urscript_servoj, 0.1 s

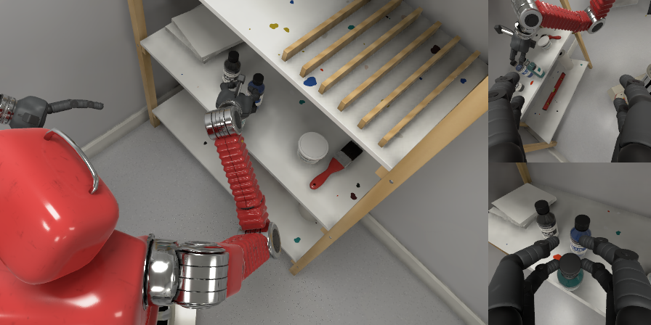R joints 34 25 -11 124 3 -90 122, 631 -322 177, 79 -21 -57, -26 -97 0, 25, tips 18 -21 147, 18 20 146, -18 22 147, -18 -21 147. L joints 51 29 -17 137 -88 91 -131, 392 39 295, 1 -84 -55, -87 26 -42, 126, tips 18 74 147, 18 -74 147, -18 -74 147, -18 74 147. Torso joints 229. Camera -58 -247 1145, 44 -8 -90, 3 -99 11
servoj([0.5957, 0.4440, -0.1905, 2.1699, 0.0519, -1.5746, 2.1268]) # right
rq_move(205) # right
set_thumb([0.018, -0.021, 0.147]) # right
set_index([0.018, 0.020, 0.146]) # right
set_middle([-0.018, 0.022, 0.147]) # right
set_ring([-0.018, -0.021, 0.147]) # right
servoj([0.8838, 0.5003, -0.2993, 2.3824, -1.5419, 1.5814, -2.2930]) # left
rq_move(0) # left
set_thumb([0.018, 0.074, 0.147]) # left
set_index([0.018, -0.074, 0.147]) # left
set_middle([-0.018, -0.074, 0.147]) # left
set_ring([-0.018, 0.074, 0.147]) # left
set_torso([0.229])

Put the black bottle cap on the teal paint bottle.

servoj([0.5753, 0.4457, -0.1952, 2.1589, 0.0430, -1.5425, 2.1355]) # right
rq_move(204) # right
set_thumb([0.018, -0.020, 0.147]) # right
set_index([0.018, 0.021, 0.147]) # right
set_middle([-0.018, 0.010, 0.143]) # right
set_ring([-0.018, -0.010, 0.143]) # right
